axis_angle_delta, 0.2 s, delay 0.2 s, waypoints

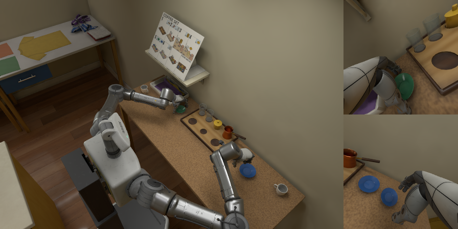R 626 -332 162, 5 -1 -100, 97 -26 5, 69, tips 12 8 134, 26 93 136, 7 93 135, -11 43 71. L 699 296 28, 2 0 -100, -100 -1 -2, 98, tips 9 6 134, 26 -108 136, 7 -108 136, -11 -43 71. Base. Camera -116 -690 1360, 40 54 -74, 79 -61 -1

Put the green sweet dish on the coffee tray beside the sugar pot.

right position: 0.0 -0.1 0.0; gripper: 6.8; thumb: 0.0 0.0 0.0; index: 0.0 -0.1 0.0; middle: 0.0 0.0 0.0; ring: 0.0 0.1 -0.1
left position: 0.0 0.1 0.1; gripper: 8.5; thumb: 0.2 -0.8 0.0; index: -0.1 0.8 0.0; middle: 0.0 0.7 0.0; ring: 0.0 0.0 0.0
base: 0.0 0.0 0.0
